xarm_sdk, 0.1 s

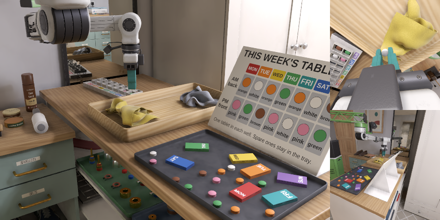R 650 20 112, -1 -1 -100, -85 -52 1, 17. Base. Camera -363 -707 464, 81 47 -34, 50 -87 0
arm.set_servo_cartesian([650.0, 19.8, 111.9, 179.4, -0.1, -58.5])
arm.set_gripper_position(158)
base.move(0.0, 0.0, 0.0)

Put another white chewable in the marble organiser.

arm.set_servo_cartesian([691.2, 68.5, 111.6, 180.0, 0.3, -55.5])
arm.set_gripper_position(4)
base.move(0.1, -0.1, 0.0)
